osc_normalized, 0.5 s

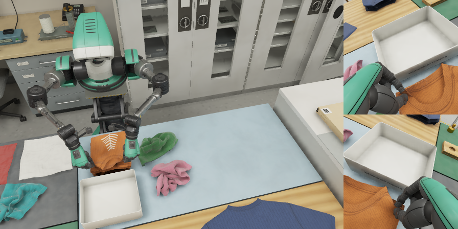R 701 -69 893, -22 29 -93, 97 5 -22, 0, tips 16 41 123, 20 53 124, 7 45 63, -10 43 56, -22 42 51. L 700 97 894, -18 -31 -93, -98 -6 21, 0, tips 16 -40 123, 16 -55 124, 7 -45 63, -10 -43 56, -22 -42 51. Base. Camera 1578 188 2077, -69 12 -71, 18 98 -1

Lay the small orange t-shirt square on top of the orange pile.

[0.017, 0.001, -0.071, 0.000, 0.000, 0.000, 1.00, 0.000, 0.000, 0.000, 0.000, 0.000, 0.000, 0.000, 0.000, 0.000, 0.000, 0.000, 0.000, 0.000, 0.000, 0.000, 0.030, 0.000, -0.068, -0.012, 0.008, 0.000, 1.00, 0.000, 0.000, 0.000, 0.000, 0.000, 0.000, 0.000, 0.000, 0.000, 0.000, 0.000, 0.000, 0.000, 0.000, 0.000, 0.000, 0.000, 0.000]
